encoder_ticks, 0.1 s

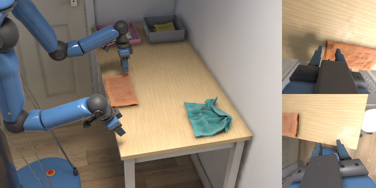R joints 13 -10 120 24 -92 -23, 439 -204 72, 37 34 -87, 31 -92 -23, 50. L joints 5 19 91 0 -107 -5, 548 259 68, 4 0 -100, 0 -100 0, 46. Torso joints 667. Base. Camera 294 -1340 1093, 17 79 -60, 98 -21 0
2191,1939,3418,2321,997,1789,50,2110,2260,3081,2050,828,1988,46,667,0,0,2048

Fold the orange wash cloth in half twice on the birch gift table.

2186,1942,3413,2318,998,1793,50,2112,2265,3070,2051,832,1986,46,667,-26,-16,2048
